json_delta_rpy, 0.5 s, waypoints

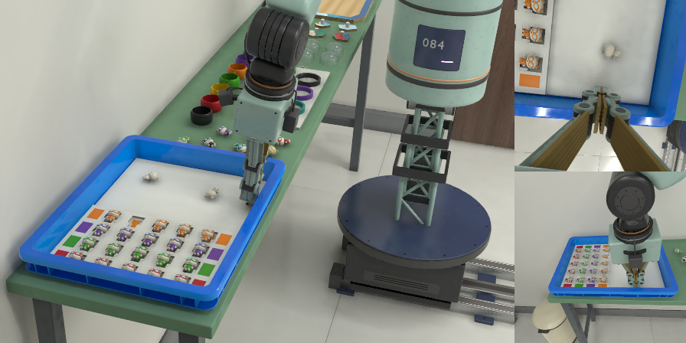R 942 -285 48, -10 -15 -98, -100 1 10, 0. Camera 2162 66 847, -83 -23 -51, -28 96 3

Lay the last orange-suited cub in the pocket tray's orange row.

{"arm": {"position": {"x": -16.8, "y": -28.3, "z": -0.8}, "rotation": {"roll": 0.0, "pitch": 0.3, "yaw": 0.5}}}
